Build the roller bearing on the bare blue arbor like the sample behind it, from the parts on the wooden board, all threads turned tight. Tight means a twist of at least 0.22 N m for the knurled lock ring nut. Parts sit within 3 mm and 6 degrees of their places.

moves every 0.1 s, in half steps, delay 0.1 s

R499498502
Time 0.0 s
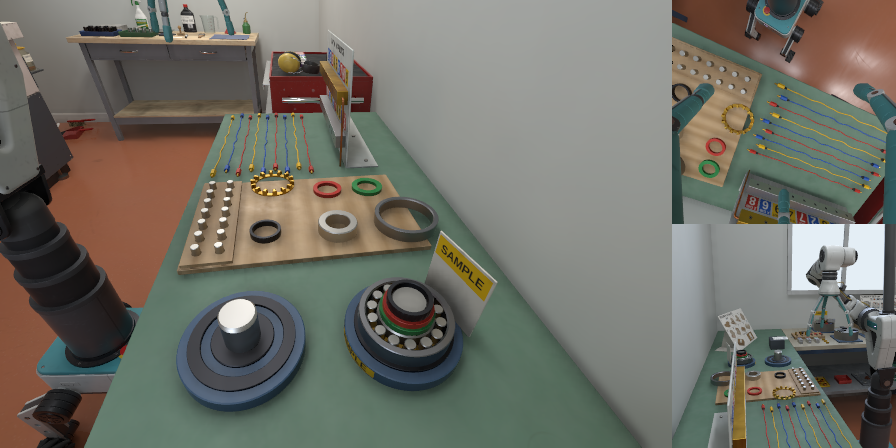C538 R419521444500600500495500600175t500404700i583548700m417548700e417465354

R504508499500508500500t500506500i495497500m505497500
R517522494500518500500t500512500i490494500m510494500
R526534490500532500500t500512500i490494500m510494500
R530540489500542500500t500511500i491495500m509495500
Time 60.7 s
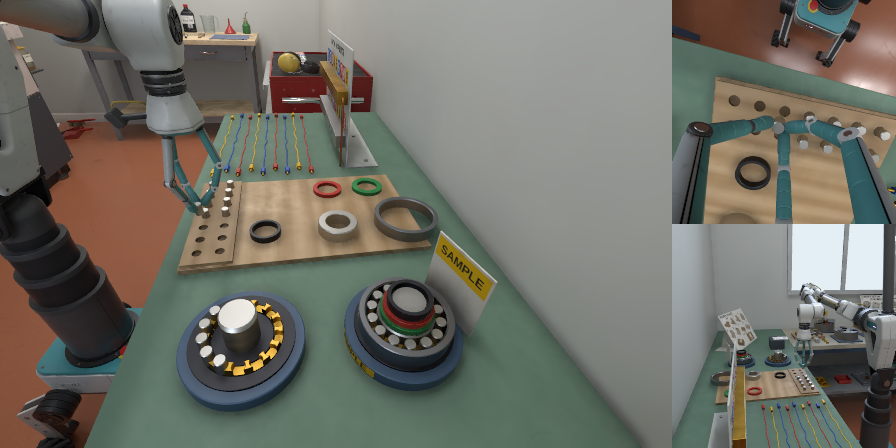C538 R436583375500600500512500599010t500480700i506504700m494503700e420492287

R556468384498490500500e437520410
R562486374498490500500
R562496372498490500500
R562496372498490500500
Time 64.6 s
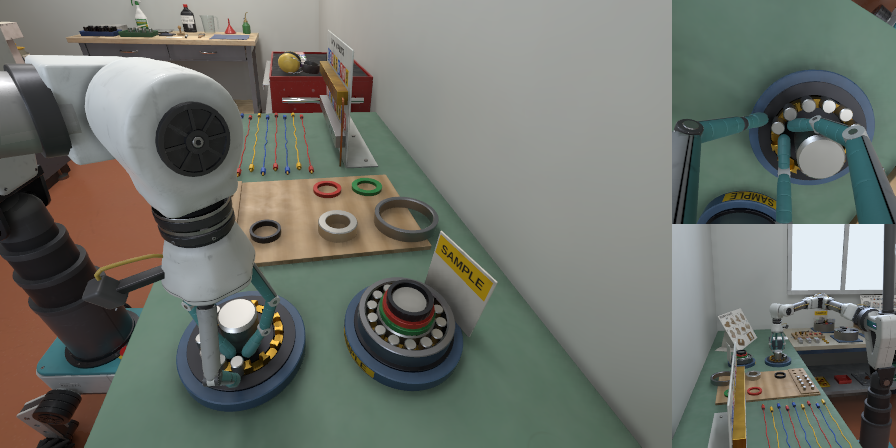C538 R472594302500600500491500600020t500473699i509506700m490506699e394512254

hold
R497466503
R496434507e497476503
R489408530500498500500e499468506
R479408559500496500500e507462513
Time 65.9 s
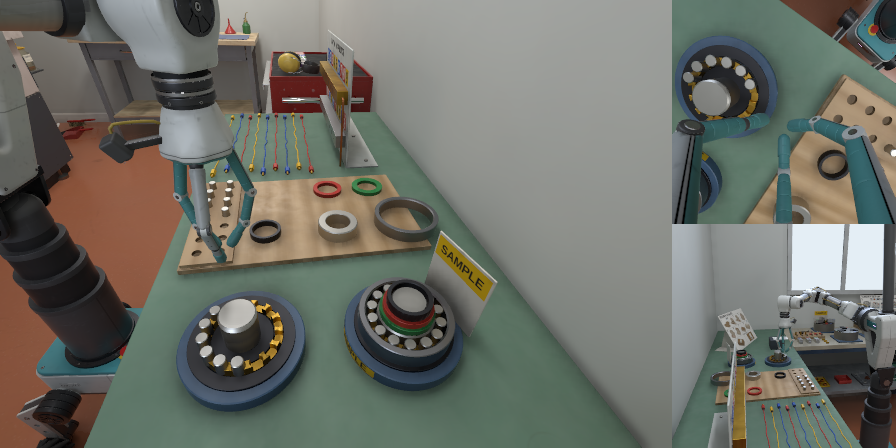C538 R460578339500600499482501598020t500473699i509506700m490506699e404500265

R450498642502490500500
R449498640500492502500
R449502640500490502500e560478588
R449508640502490500500e558480593
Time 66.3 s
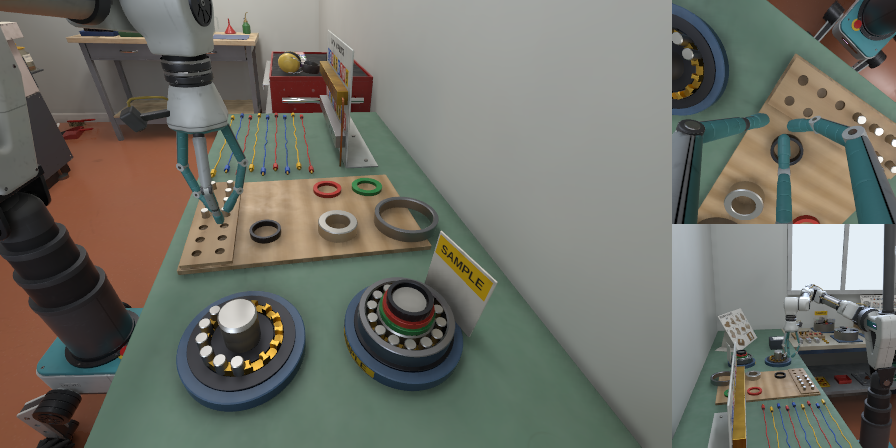C538 R452578362500600499476501597020t500473699i509506700m490506699e414495277

R452528633502490500500e556490595
R455550622502490500500
R465574593
R476588563502494500500
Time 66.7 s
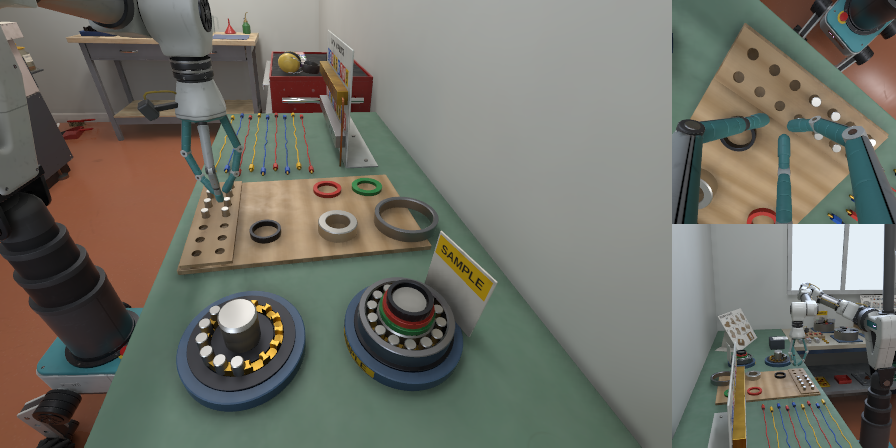C538 R444583383500600499471501596020t500473699i509506700m490506699e424492294

R485580532
R493564514
R497536505
R497518503500500500500
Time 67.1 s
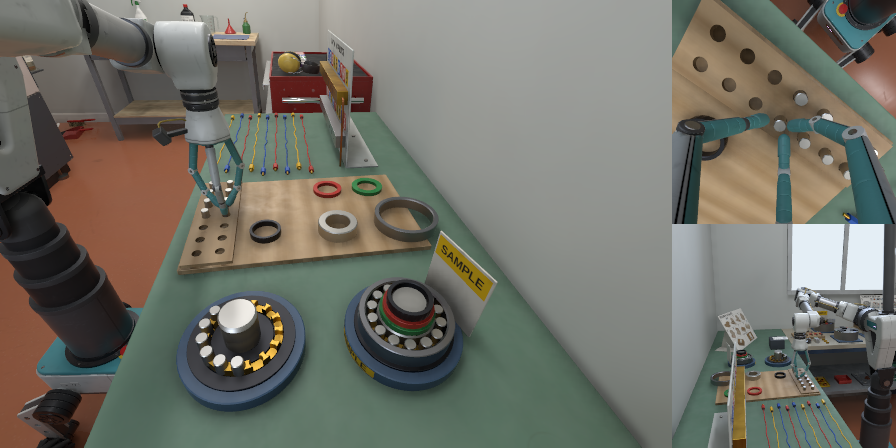C538 R442596389500600500469500595020t500473699i509506700m490506699e430499301

R498504500
hold
hold
hold
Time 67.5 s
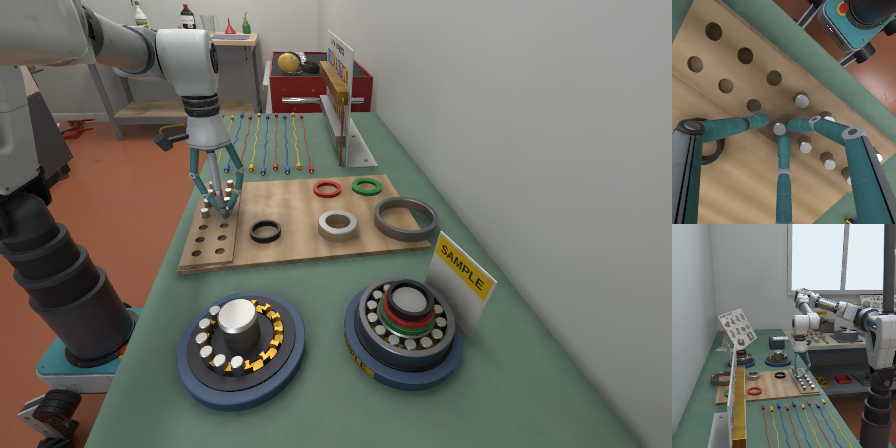C538 R442597389500600500469500595020t500473699i509506700m490506699e430500301

Rt500507500i496497500m504498500
hold
hold
Ri497498499m504498499
Ri496497498m505496499
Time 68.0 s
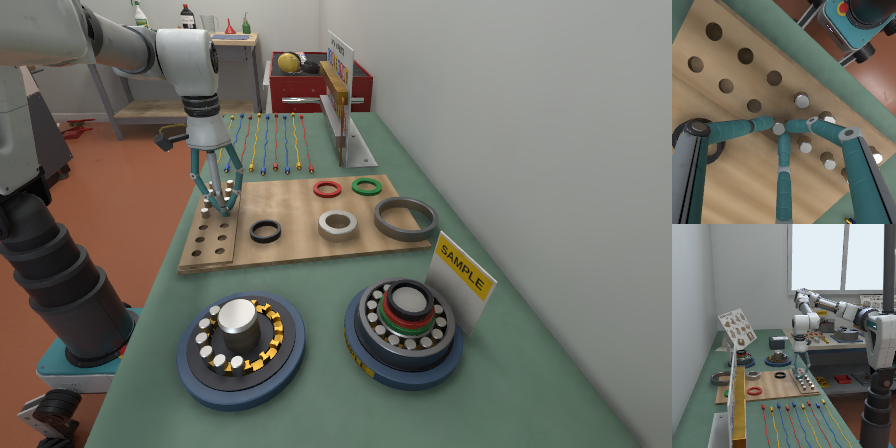C538 R442597389500600500469500595012t500480699i507504700m492505700e430501301

Rt500501501i494497498m507495499
Rt500502501i493496497m507495499
Ri493496497m507495498
Rt500504499m507495496
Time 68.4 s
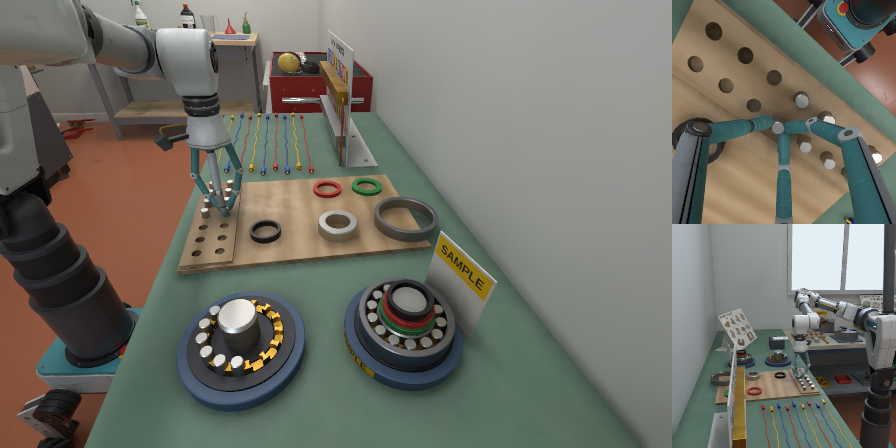C538 R442597389500600500469500595010t500479700i506503700m494503701e430500301

hold
hold
hold
R499480502e496488499
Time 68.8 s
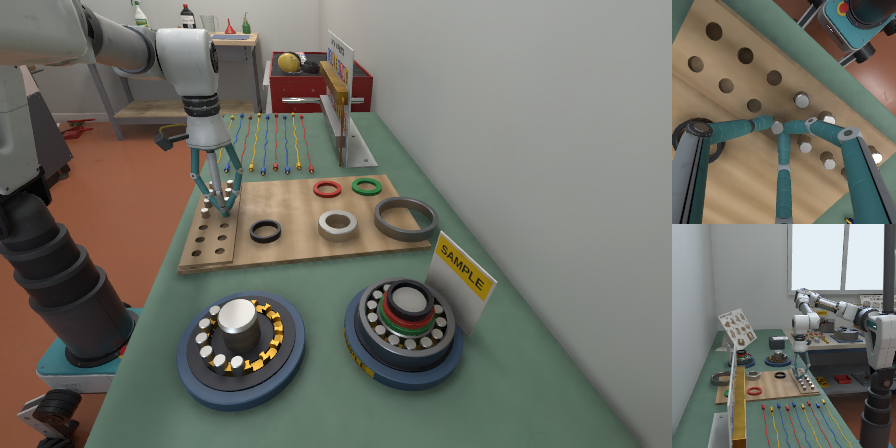C538 R442597389500600500469500595009t500479700i505503699m495503700e430500301

R498456500e488472495
R501424498500498500500e481456488
R503404487500496500500
R515398461500494500500
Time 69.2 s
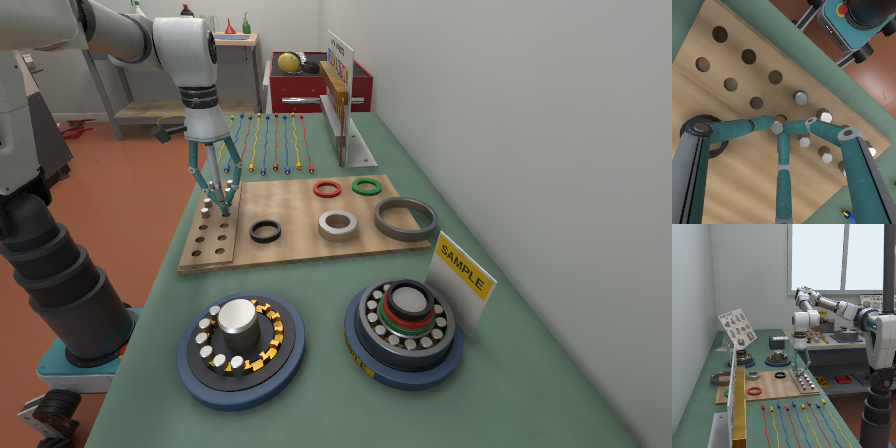C538 R442592389500600500469500595009t500479700i505503699m495503700e429497301

R525408432500494500500
R538436402500492500500
R546466384498492500500e448512404
R548486375498490500500e446520406
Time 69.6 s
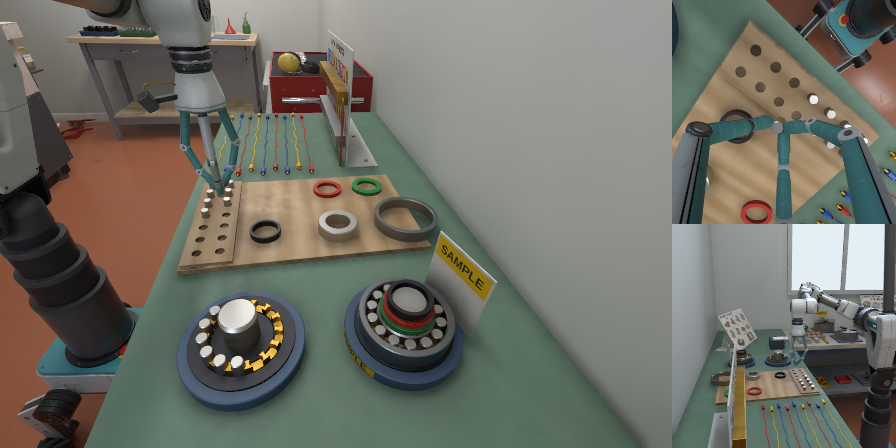C538 R446577380500600501466500594009t500479700i505503699m495503700e422492291

R549496373498492500500
R549496371498492500500
R549498371498492500500
R551498370498490500500e445534427
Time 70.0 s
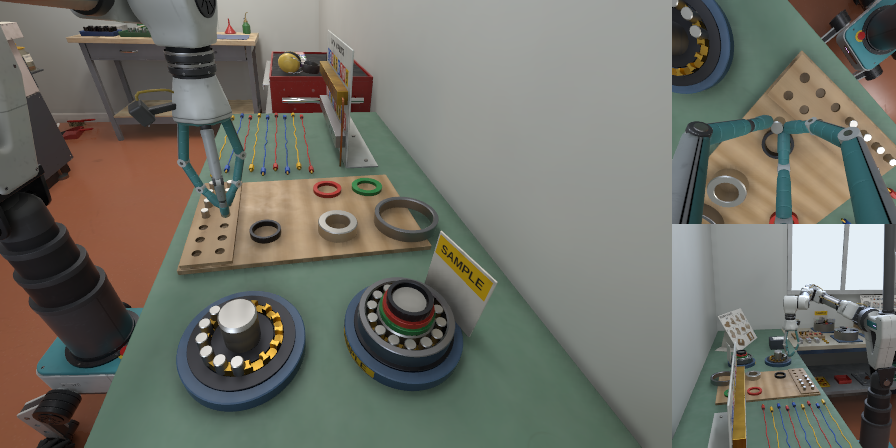C538 R454576359500600501461499592009t500479700i505503699m495503700e414496277

R551498372500490498500e448528438
R551498372500492498500e449526444
R549498373500492498500e456526453
R549498371498492499500e459526458
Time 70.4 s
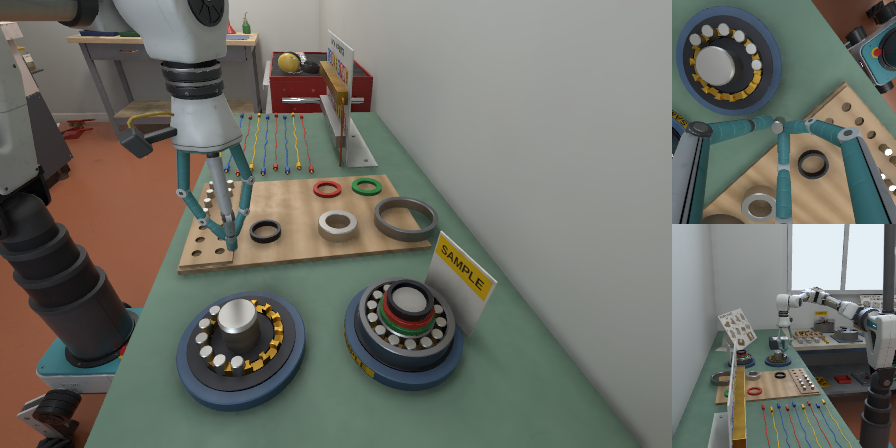C538 R463576337500600501456499590009t500479700i505503699m495503700e405500266

R549498371498490499500e465524465
R549506373498490499500
R546518382498492500500
R535546407498494500500
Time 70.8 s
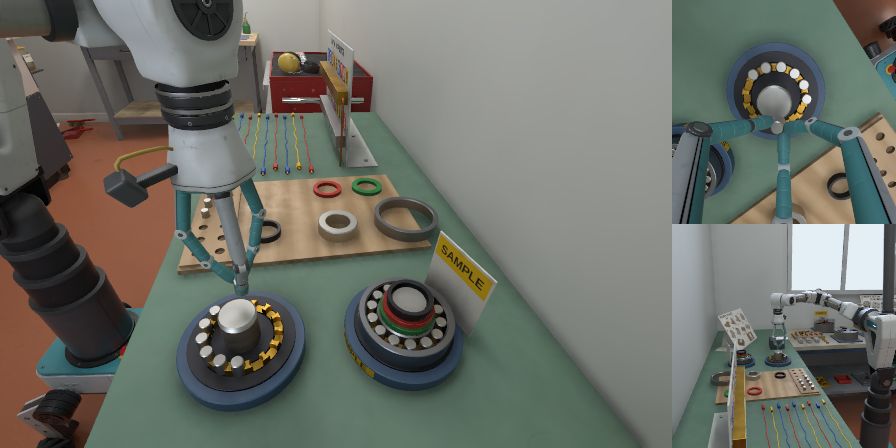C538 R472576316500600501452499588009t500479700i505503699m495503700e399504259

R523566441
R509570471500496498500
R504556491
R500532500e499510496
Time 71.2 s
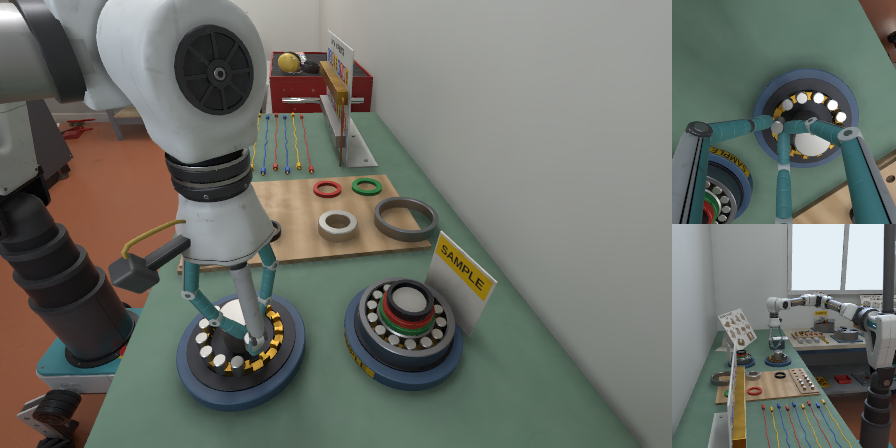C538 R477585303499600500449499586009t500479700i505503699m495503700e397510257

hold
R499502502
hold
hold
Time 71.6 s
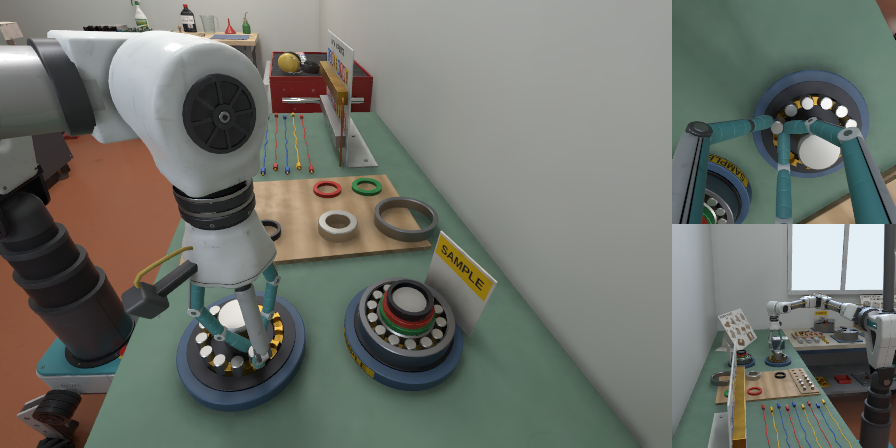C538 R477590303500600501448500586009t500479700i505503699m495503700e397511257

hold
R497504503
R497510503
R497518503
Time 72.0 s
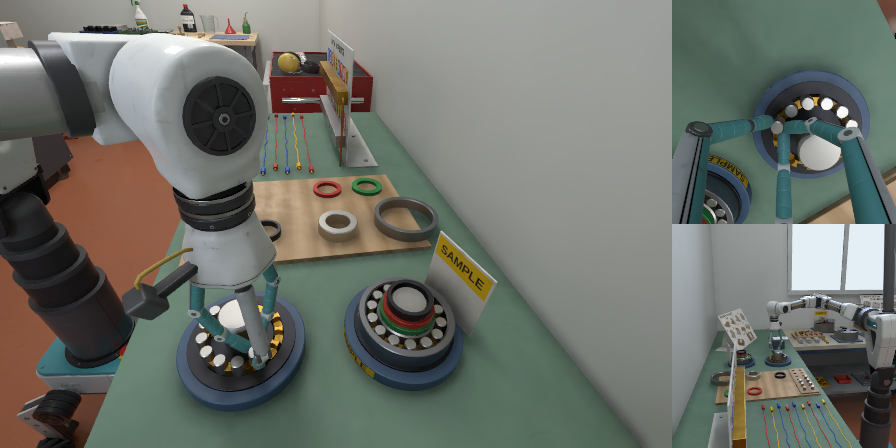C538 R477590303500600500448500586009t500479700i505503699m495503700e397511257

R497518503
R497514503
hold
hold
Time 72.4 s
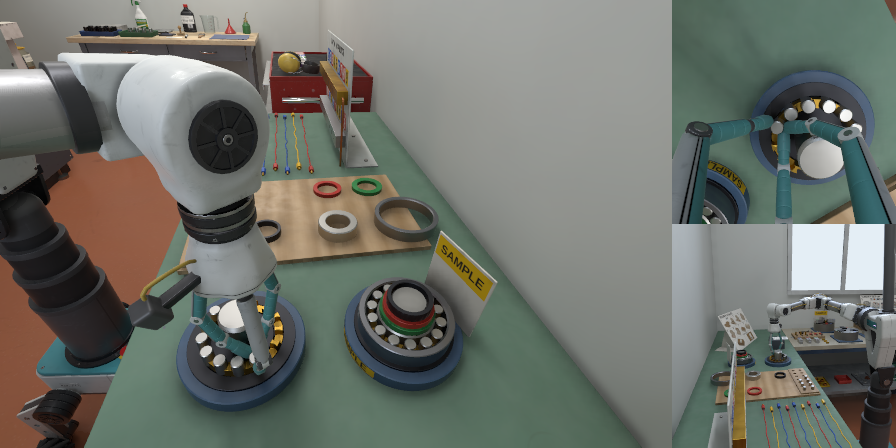C538 R477594303500600501448500586009t500479700i505503699m495503700e397512257

hold
Rt500493500i506503500m494503500
Rt500494499i505503499m495503499
hold
Rt500496500i502502500m498502500
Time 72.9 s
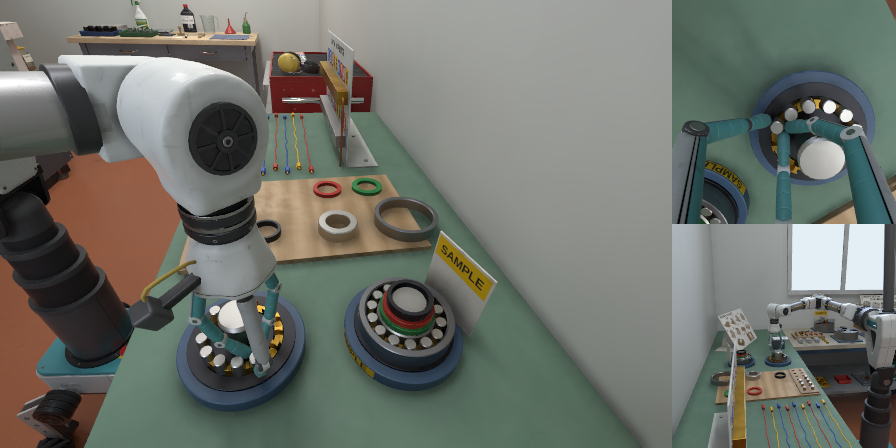C538 R477594303500600500448500586017t500474700i508504699m491504699e397512257

Rt500498501i500500501m500500501
Rt500500501
Rt500502500
hold
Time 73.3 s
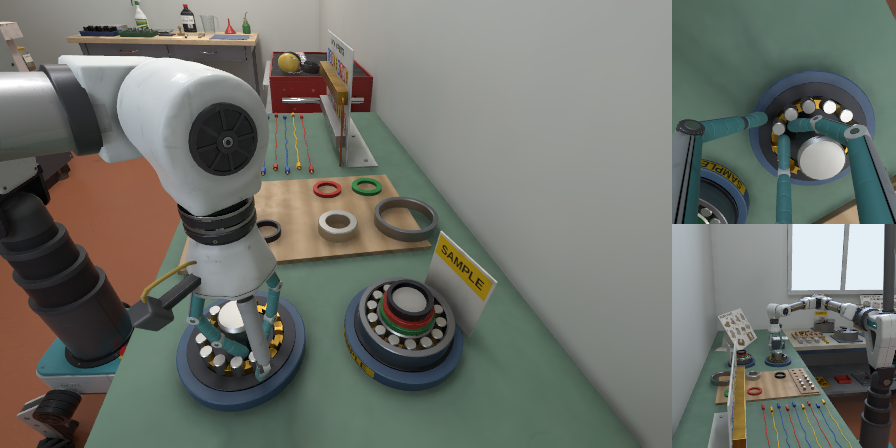C538 R477594303500600500448500586022t500471701i510506699m490506700e397512257

hold
hold
R498464500
R497434505498502500500
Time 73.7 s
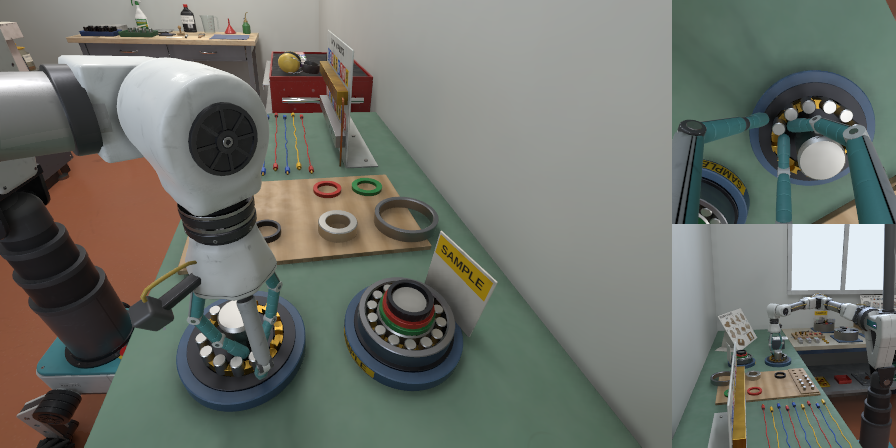C538 R477594303500600500448500586020t500473700i510506699m490505700e397512257

R487414524500506500500
R471420550500512500500e499470506
R454444581500520500500e504472509
R441468603498528500500e507474511
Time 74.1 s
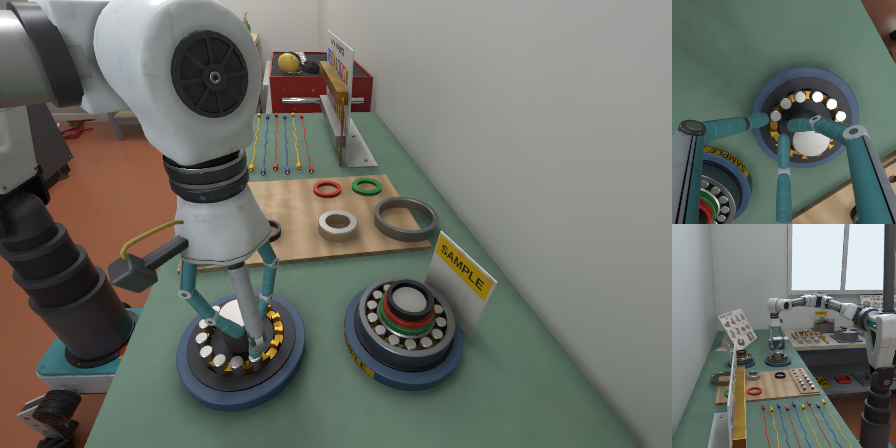C538 R475583306500600500451500587020t500473700i510505699m490505700e397509257

R434486617500532500500t500501499e516480517
R431494622500532500500e521484520
R431498622500532502500e526482524
R429498622500532502500e533476533
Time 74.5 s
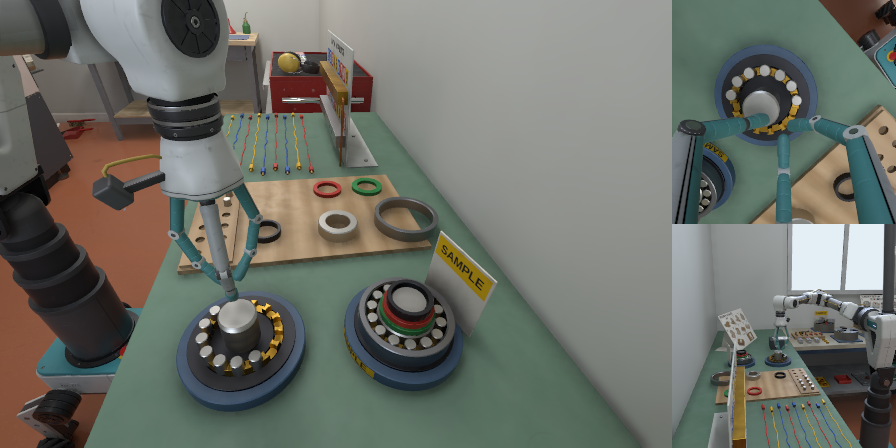C538 R466579323501600500466501594020t500474699i510505699m490505700e399504260

R431498622500534502500
R429498622502534500500
R428498620502534500500
R428498620502534501500e544472555
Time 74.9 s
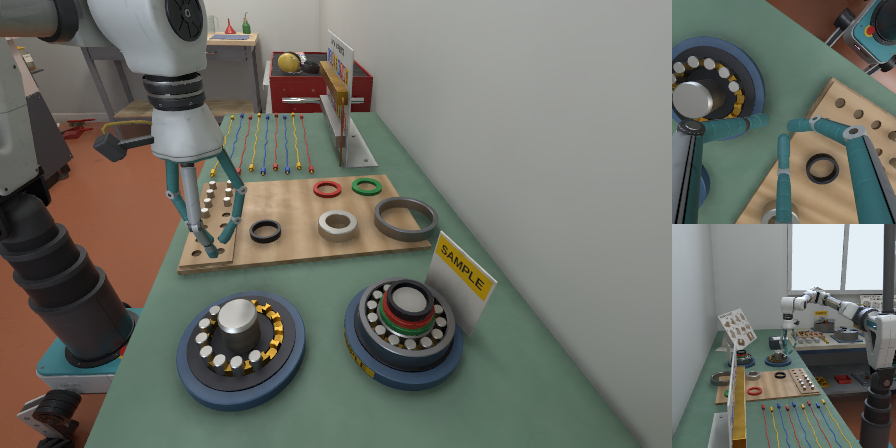C538 R455579343500600499484501599020t500474699i510505699m490505700e405500266

R431498622500534502500e549466564
R431498622500534502500e551466574
R431498622500532500500e550468578
R430502620502532500500e547470583
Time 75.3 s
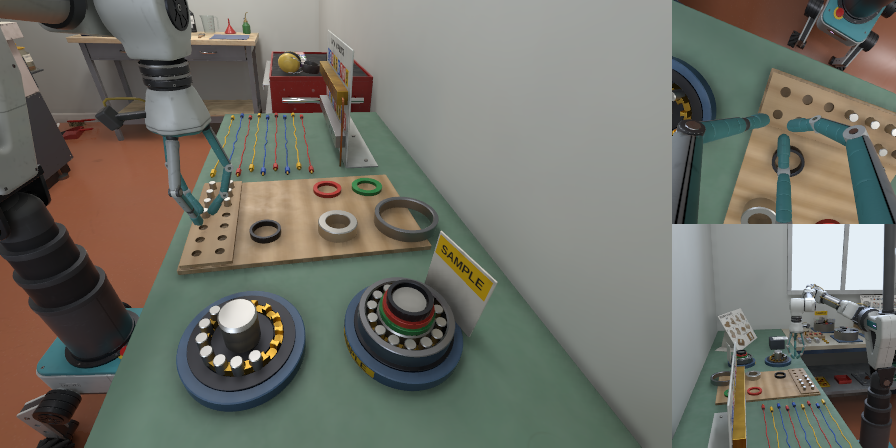C538 R444579362500600499503501600020t500474699i510505699m490505700e414494277

R436516610502532500500e545478584
R444534594502532501500e541490576
R462552565502526501500
R478558536
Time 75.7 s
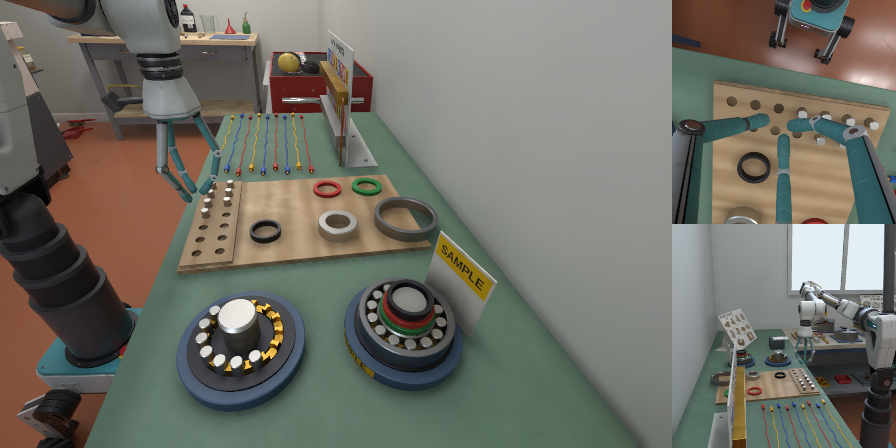C538 R433582380500600499521500598020t500474699i510505699m490505700e422489292

R487544515500508500500
R493524506500504500500
hold
hold
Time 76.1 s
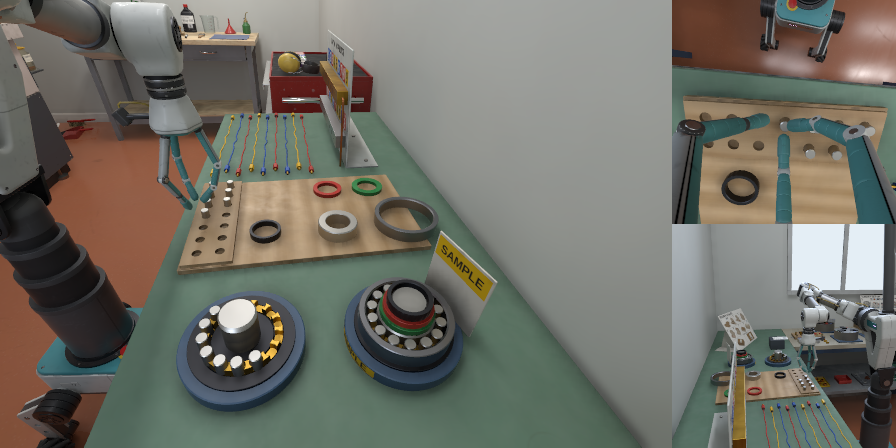C538 R431589385500600500528500596020t500474699i510505699m490505700e425492297

hold
Rt500505501m495503499
hold
Rt500505501m494504499
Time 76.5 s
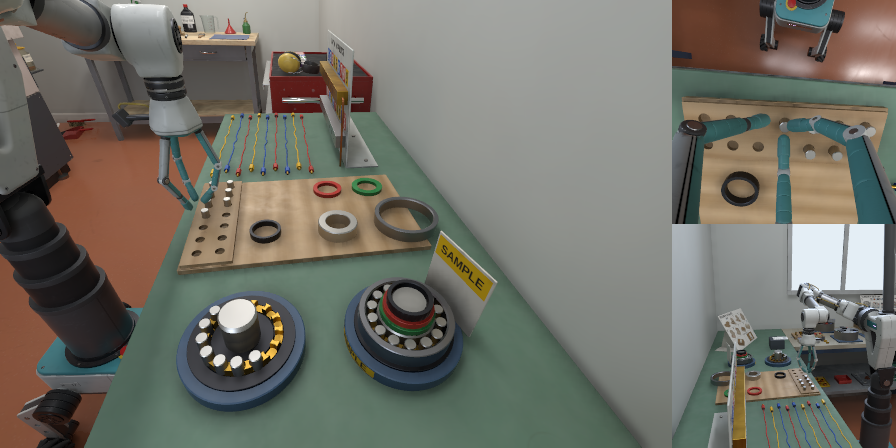C538 R431590385500600500528500596019t500476700i510505699m488507699e426492297

Rt500507500m493505500
Rt500507500m492505501
Rt500508499m493504501
Rt500505499
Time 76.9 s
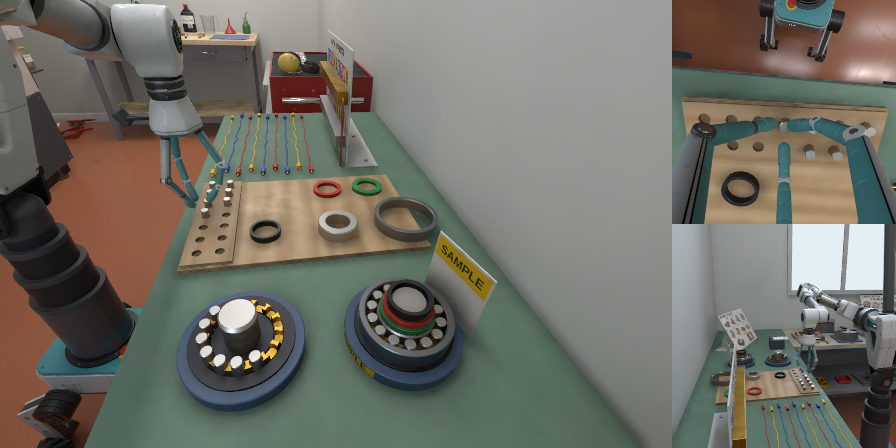C538 R431590385500600500528500596021t500485700i510505699m479512699e426492297

hold
hold
R490512500t500501500
R483528498
R483540498
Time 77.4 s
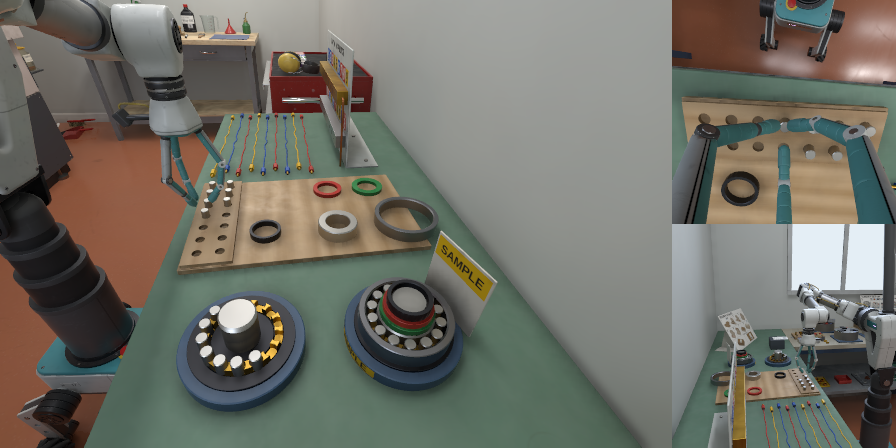C538 R430590385500600500528500596020t500489699i510505699m477514700e426492297

R489542498
R496528501
hold
Rm501499500
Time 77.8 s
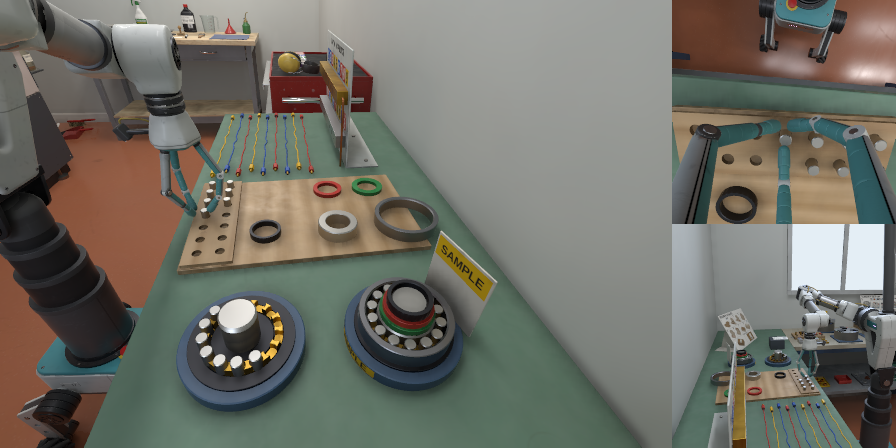C538 R429596384500600500528500596020t500489699i510505699m476514700e427496297

Rm502499500
hold
Rm503499499
hold
